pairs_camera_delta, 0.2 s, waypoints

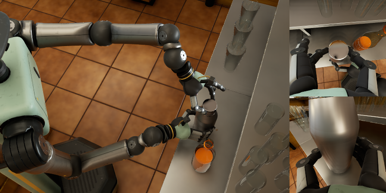R 241 103 1248, 91 -21 37, 38 80 -47, 75, tips 0 -48 145, 23 44 147, 0 44 147, -23 45 147. L 235 27 1134, 57 67 47, -54 74 -39, 48, tips 0 35 145, 23 -79 145, 0 -30 146, -23 -79 145. Camera 2117, -3 -50 -87

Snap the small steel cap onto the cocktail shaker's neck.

R: position x=+0 y=+0 z=+1 rotation rx=-0.1 ry=-0.1 rz=+0.0 grip=-15 thumb thumb_x=+0 thumb_y=+24 thumb_z=-3 index index_x=+0 index_y=-15 index_z=-1 middle middle_x=+0 middle_y=-14 middle_z=-1 ring ring_x=+0 ring_y=-13 ring_z=-1 | L: position x=+1 y=+3 z=+5 grip=-16 thumb thumb_x=+0 thumb_y=-19 thumb_z=-5 index index_x=+0 index_y=-1 index_z=+0 middle middle_x=+0 middle_y=+28 middle_z=-9 ring ring_x=+0 ring_y=-1 ring_z=+0
